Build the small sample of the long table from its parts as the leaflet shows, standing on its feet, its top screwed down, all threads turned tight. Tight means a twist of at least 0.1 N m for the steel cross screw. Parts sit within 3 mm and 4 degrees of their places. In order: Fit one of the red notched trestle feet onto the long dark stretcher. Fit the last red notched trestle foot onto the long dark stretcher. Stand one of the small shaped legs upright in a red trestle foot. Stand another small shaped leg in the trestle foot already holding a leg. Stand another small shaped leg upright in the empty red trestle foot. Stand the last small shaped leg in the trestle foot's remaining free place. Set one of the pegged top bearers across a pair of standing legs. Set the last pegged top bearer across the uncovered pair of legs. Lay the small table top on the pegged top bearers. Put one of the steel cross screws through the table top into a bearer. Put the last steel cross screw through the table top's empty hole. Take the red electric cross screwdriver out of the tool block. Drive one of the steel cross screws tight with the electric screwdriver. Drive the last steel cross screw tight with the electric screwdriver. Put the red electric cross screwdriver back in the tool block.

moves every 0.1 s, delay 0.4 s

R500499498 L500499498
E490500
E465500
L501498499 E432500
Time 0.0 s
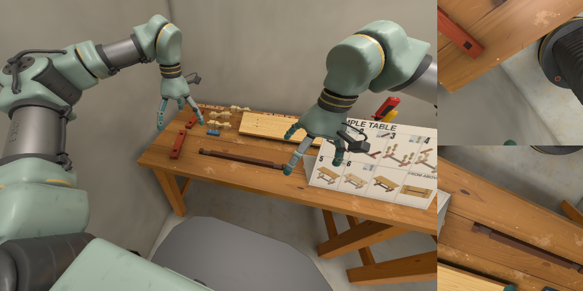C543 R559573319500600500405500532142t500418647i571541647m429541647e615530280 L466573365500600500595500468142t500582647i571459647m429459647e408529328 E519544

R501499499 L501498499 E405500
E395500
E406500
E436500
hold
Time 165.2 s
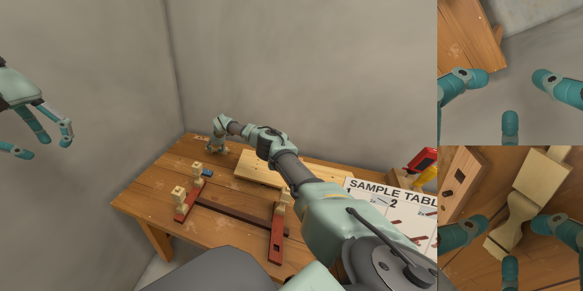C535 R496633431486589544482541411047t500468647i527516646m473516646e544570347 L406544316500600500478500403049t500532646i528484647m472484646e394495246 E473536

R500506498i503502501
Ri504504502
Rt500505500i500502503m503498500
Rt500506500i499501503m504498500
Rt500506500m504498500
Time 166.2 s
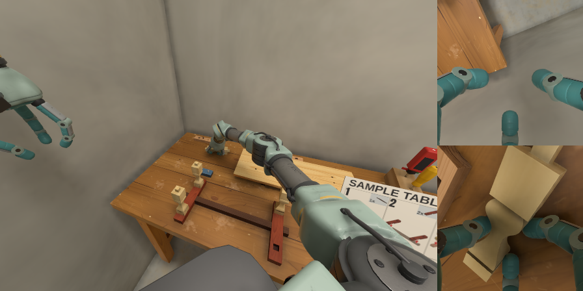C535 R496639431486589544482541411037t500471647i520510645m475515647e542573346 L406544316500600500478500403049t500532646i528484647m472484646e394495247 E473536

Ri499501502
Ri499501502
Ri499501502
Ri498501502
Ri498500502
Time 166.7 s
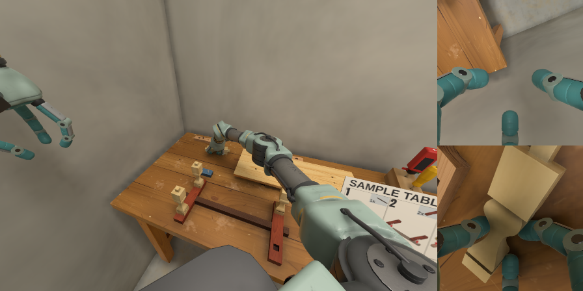C535 R496640431486589544482541411035t500471647i515507645m474515647e542573346 L406544316500600500478500403049t500532646i528484647m472484646e394495246 E473536

Ri498500501
Ri498499501
Ri497499501
hold
Ri497499501
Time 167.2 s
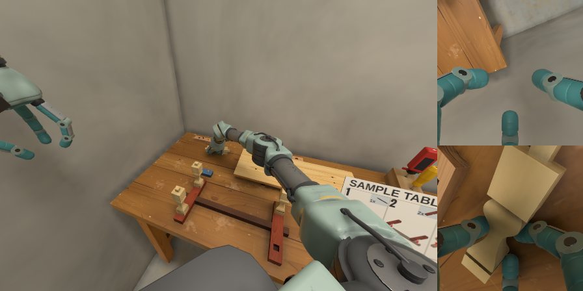C535 R496640431486589544482541411031t500471647i510505645m474515647e542573346 L406544316500600500478500403049t500532646i528484647m472484646e394495246 E473536

Ri497498501
Ri497498501
Rt500510496i490494493m512493495
Rt500520492i480488483m524486488
R500497498t500527487i473484473m531482481
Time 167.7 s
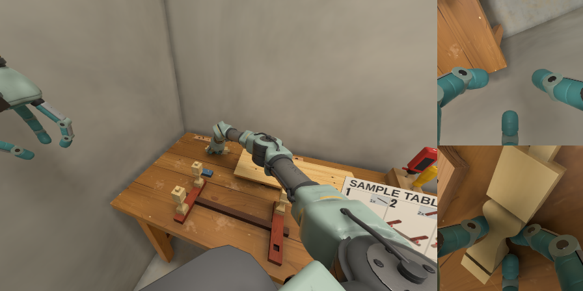C535 R496640431485589544482541411028t500471647i506504646m474515647e542574346 L406544316500600500478500403049t500532646i528484647m472484646e394495246 E473536

R500493497t500518492i485487485m515491491
R500488497t500512496i492491493m507497498
R501478497t500509497i495492496m504499499
R501470498
R501463498m505497498
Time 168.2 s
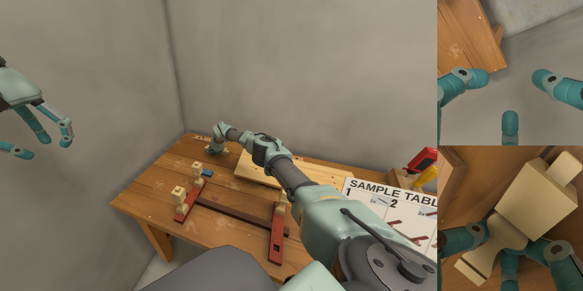C535 R496640431486589544482541411012t500476645i497503641m487507641e542573346 L406544315500600500478500403049t500532646i528484647m472484646e394495246 E473536

R501462498t500513495i491490491m508495496
R500468497t500515494i488488489m511493494
R500476497t500518492i485487486m514492492
R500486498t500520490i483485483m517491489
Rt500522489i481484480m519489487
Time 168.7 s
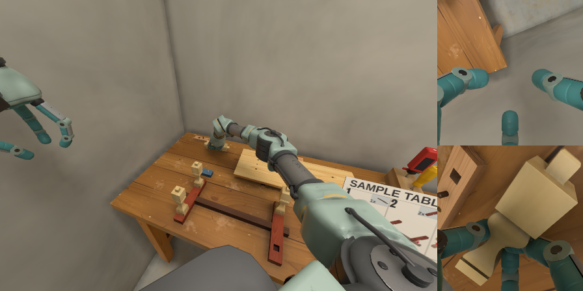C535 R496628431485589544482542411013t500476645i497503642m487508642e545567347 L406544315500600500478500403049t500532646i528484647m472484646e394495246 E473536

Rt500523488i480483479m521489486
Rt500524487i479482478m522488485
hold
hold
E491505
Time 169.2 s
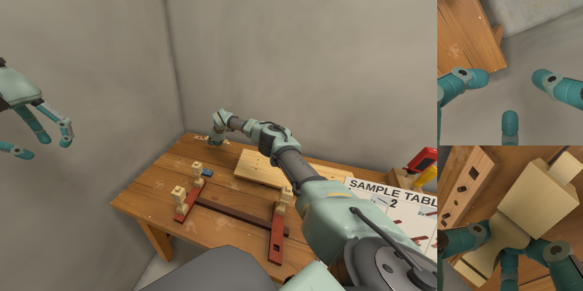C535 R496624431485589544482541411012t500477645i497503642m487506642e546564347 L406544315500600500478500403049t500532646i528484647m472484646e394495246 E473536

E467518
E434536
E404552
E389561
E392560
Ri480482478m521489485 E415548
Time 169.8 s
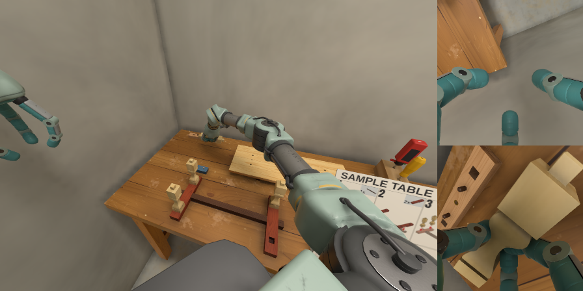C540 R463622428478589541497541409012t500477645i496503642m487506642e526562354 L393543300500600500494500400049t500532646i528484647m472484646e393493229 E463541

Rt500524488m520489486 E448529
hold
Ri481482479m519490486
Ri482482479
Rm518490486
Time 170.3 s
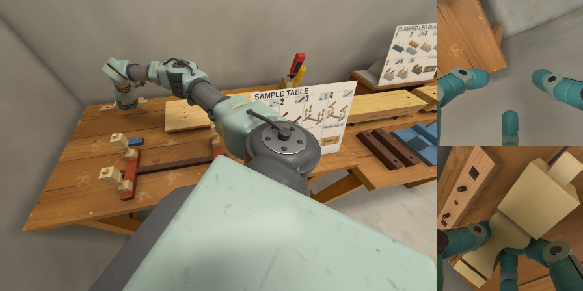C555 R377617393462589527538541417012t500477645i496503642m487506642e467558356 L373538247500600500540500408049t500532646i528484647m472484646e405488184 E436556

Ri483482479m517490486
Ri484482479
R503497497i483482479
R507497494499500499500i483483480m519490487
R513496488498500497500i482483481
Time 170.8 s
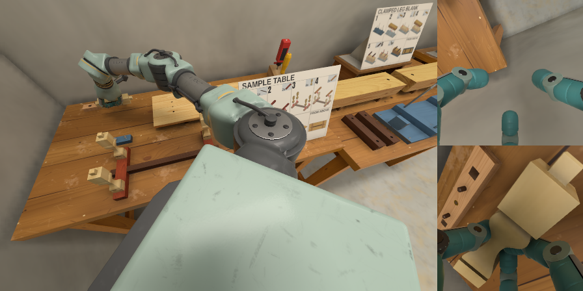C555 R375617391462589526540541418012t500477645i496503641m486505641e465557356 L373538245500600500541500409049t500532646i528484647m472484646e405488183 E435556

R523495479497500493500m520490488
R534493469496500490500
R544492460494500487500i481483480m521490487
R551491454493500485500
R554491450492500483500i480483480
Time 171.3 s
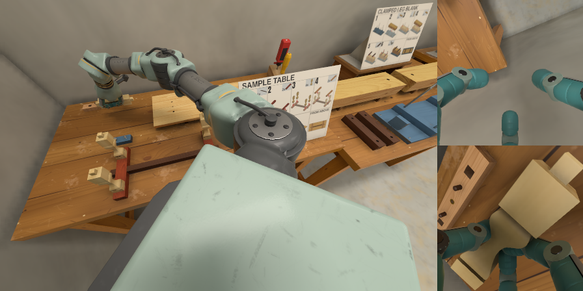C555 R379616387466591524541538417012t500477645i496503641m486505641e468556358 L373538245500600500541500409049t500532646i528484647m472484646e405488183 E435556

R556491449492500482500i481483480m520490487
R556491448492500482500i480483480m521490487
R556492448493500482500m522489486
R556492448495500481500
R556491448497500480500
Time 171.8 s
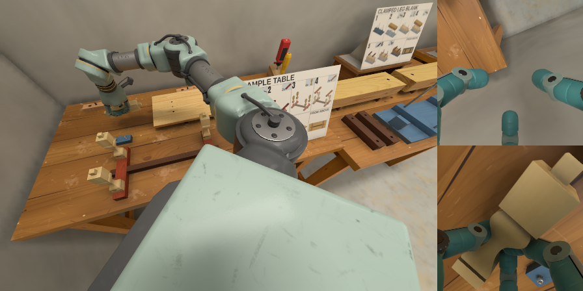C555 R399614369485598516547521414012t500478645i496503641m486506641e478550364 L373538245500600500541500409049t500532646i528484647m472484646e405488183 E435556

R556491448498501479500
R556491448499501479500
R555492448499501479500
R556492449500501479500
R557491452501501477500
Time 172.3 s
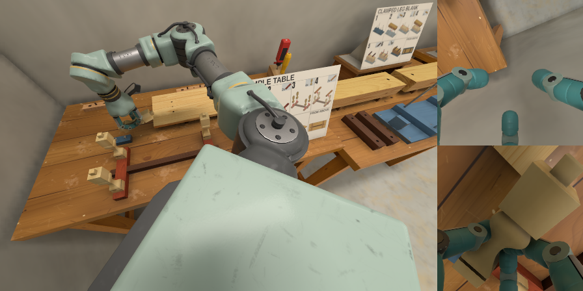C555 R422611348510599510550504414012t500478645i496503642m486506642e482544366 L373538245500600500541500409049t500532646i528484647m472484646e405488183 E435556

R559490457503501475500
R563490464506500471500
R566490470510499469500
R569489475513498466500
R570489479516497466500
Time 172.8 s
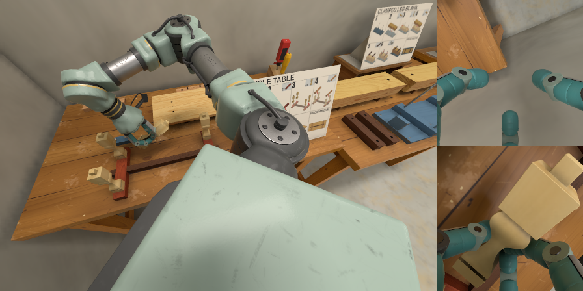C555 R443608331536593511548491413012t500478645i496503642m486506642e478540364 L373538245500600500541500409049t500532646i528484647m472484646e405488183 E435556

R572489481518495466500
R572489482521493467500
R572490482523492467500
R567494483523491470500e466540472
R554506486519492477500e472544474
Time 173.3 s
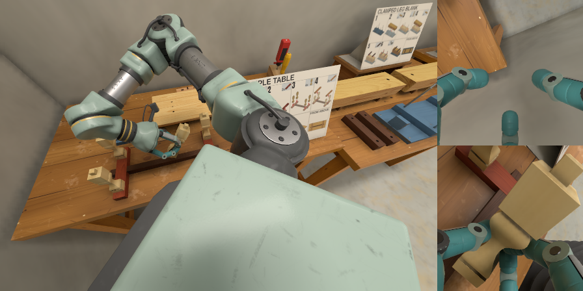C555 R471604322571565527546486412012t500478645i496503642m486506642e469540359 L373538245500600500541500409049t500532646i528484647m472484646e405488183 E435556

R538517491513494484500
R521524495507497491500
R511522498m522490486
R504515499t500521490i482484483m519491489
Rt500515494i489488490m512495495
